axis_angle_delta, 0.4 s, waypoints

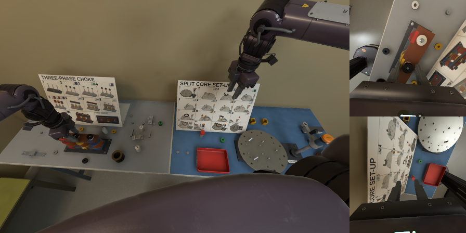R 455 -355 313, 0 0 -100, -100 0 0, 33. L 525 394 128, 0 0 -100, 100 5 0, 37. Base. Camera 126 -17 711, 55 -14 -82, -24 -97 0

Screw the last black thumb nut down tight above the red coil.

right position: 0.0 0.0 0.0
left position: -0.5 0.0 3.7; rotation: 0.00 0.00 1.00 3.6; gripper: 4.0
